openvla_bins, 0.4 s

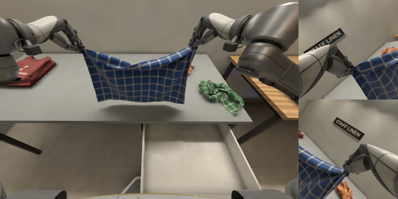R 175 -222 440, -25 13 96, -36 -93 3, 0, tips 18 46 135, 26 54 136, 6 53 137, -12 52 131. L -273 -208 433, 19 12 97, -26 96 -7, 0, tips 16 -38 136, 26 -53 135, 7 -54 137, -11 -51 132. Base. Head 0 49. Camera 1365, 0 -66 -75

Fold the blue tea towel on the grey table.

138 114 107 138 131 144 0 128 128 128 128 128 128 128 128 128 128 128 128 131 109 107 140 131 125 0 128 128 128 128 128 128 128 128 128 128 128 128 128 128 128 128 128
